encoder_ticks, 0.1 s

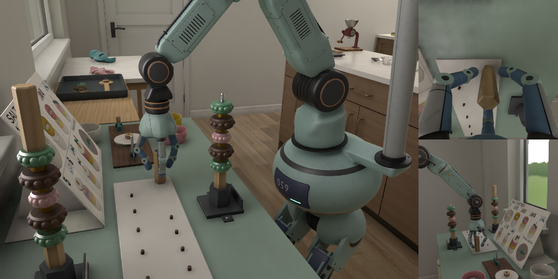R joints 12 20 109 4 42 -149, 432 -91 53, 1 1 -100, -70 71 0, 42, tips 0 -29 147, 25 14 147, -26 14 147. Torso joints 234. Camera 765 679 460, -49 -79 -37, -85 53 1
2181,2270,3289,2089,2523,352,42,0,-29,147,25,14,147,-26,14,147,234

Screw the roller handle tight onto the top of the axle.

2181,2279,3294,2090,2509,351,43,0,-30,147,26,15,146,-26,14,147,234
